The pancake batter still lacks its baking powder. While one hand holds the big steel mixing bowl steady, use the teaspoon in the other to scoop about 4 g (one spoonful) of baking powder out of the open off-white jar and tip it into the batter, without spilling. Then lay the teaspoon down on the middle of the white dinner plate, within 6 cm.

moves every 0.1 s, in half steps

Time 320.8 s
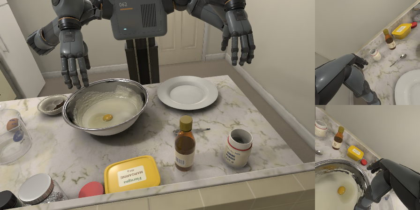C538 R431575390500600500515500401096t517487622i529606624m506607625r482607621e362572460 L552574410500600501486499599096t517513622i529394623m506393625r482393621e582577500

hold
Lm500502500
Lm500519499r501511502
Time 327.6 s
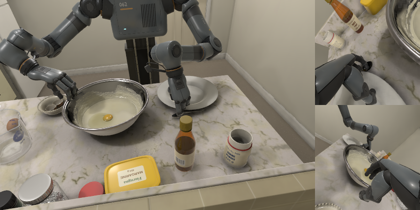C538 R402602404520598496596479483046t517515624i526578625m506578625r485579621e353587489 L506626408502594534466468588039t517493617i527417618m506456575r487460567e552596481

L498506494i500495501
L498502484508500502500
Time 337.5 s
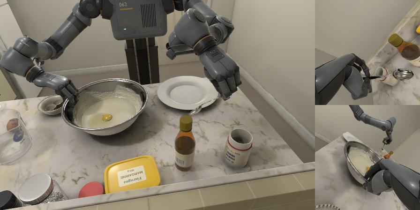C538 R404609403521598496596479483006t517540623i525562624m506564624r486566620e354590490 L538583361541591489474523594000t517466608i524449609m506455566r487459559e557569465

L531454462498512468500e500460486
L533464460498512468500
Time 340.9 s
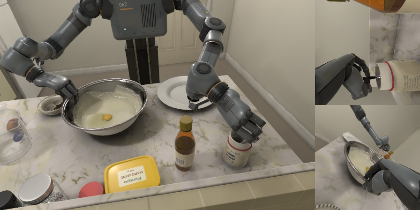C538 R404609403521598496596479483006t517540623i525562624m506564624r486566620e354590490 L555601341578559480508523597000t517466608i524449609m506455566r487459559e547569460

L522486492512494530500
L526484496508488530500
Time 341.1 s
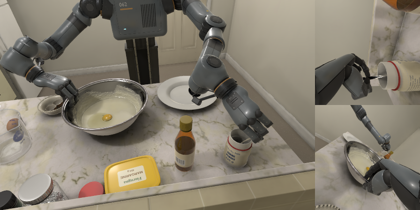C538 R404609403521598496596479483006t517540623i525562624m506564624r486566620e354590490 L558600340571569484503519598000t517466608i524449609m506455566r487459559e546567459

L528484500506482530500
L530490506502478530500
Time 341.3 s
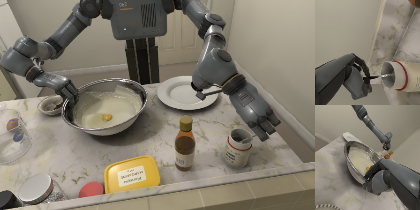C538 R404609403521598496596479483006t517540623i525562624m506564624r486566620e354590490 L560598340563577490495517598000t517466608i524449609m506455566r487459559e545565457

L526494510500476528500
L524498514500474526500
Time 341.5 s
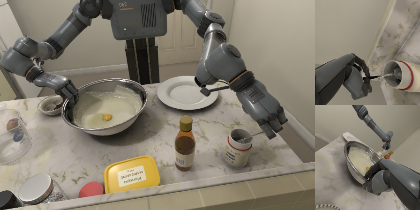C538 R404609403521598496596479483006t517540623i525562624m506564624r486566620e354590490 L563598342555583496484516597000t517466608i524449609m506455566r487459559e544563457

L522500514500474524500
L522502516498474524500
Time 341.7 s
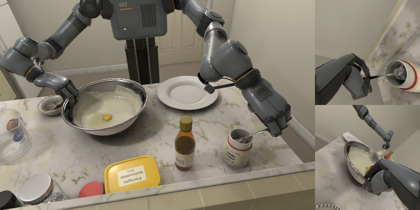C538 R404609403521598496596479483006t517540623i525562624m506564624r486566620e354590490 L565598343547588501473514595000t517466608i524449609m506455566r487459559e543562456

L520502518498472524500
L520504520500472522500e502488498
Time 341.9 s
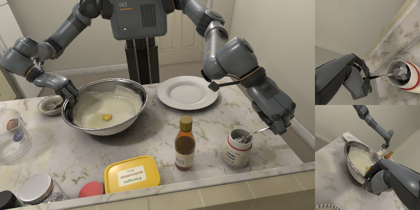C538 R404609403521598496596479483006t517540623i525562624m506564624r486566620e354590490 L567599345539592504462512592000t517466608i524449609m506455566r487459559e543562456

L514506520500472522500
L514508522498472522500
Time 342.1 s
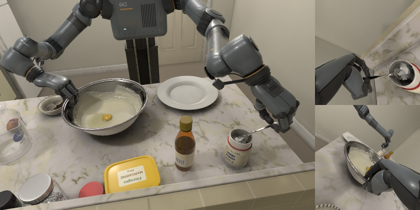C538 R404609403521598496596479483006t517540623i525562624m506564624r486566620e354590490 L568600348530595508451508587000t517466608i524449609m506455566r487459559e544560456

L512508522498472524500
L510510522498472524500
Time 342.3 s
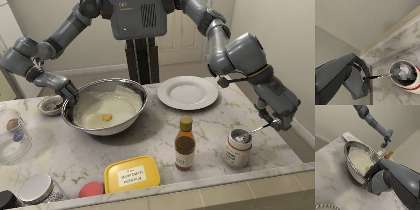C538 R404609403521598496596479483006t517540623i525562624m506564624r486566620e354590490 L569601350521597510442504581000t517466608i524449609m506455566r487459559e545561456

L508510522498474524500
L506510522500474524500
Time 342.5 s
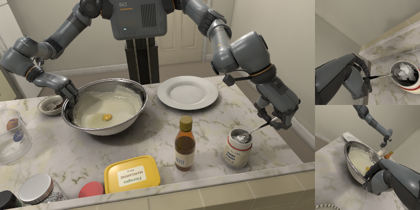C538 R404609403521598496596479483006t517540623i525562624m506564624r486566620e354590490 L569602353511599510433500575000t517466608i524449609m506455566r487459559e546561457

L506510522500474526500
L504510520498478528500
